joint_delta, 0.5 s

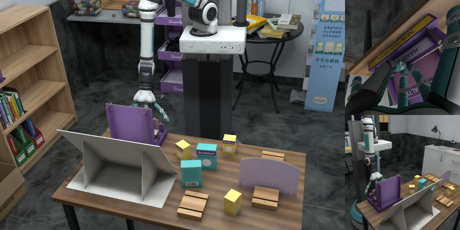R joints 37 46 126 134 22 -162, 485 -237 72, 48 -3 -88, 87 -14 48, 7, tips 0 2 142, 110 -36 130, 7 14 152, -7 15 151, -112 -36 129. Torso joints 761. Base. Camera 1863 260 1035, -81 -21 -54, -21 98 -6

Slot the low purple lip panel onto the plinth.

R500504498504501496511t500486506i501500499m505506501r495506501l500500500 B500500500
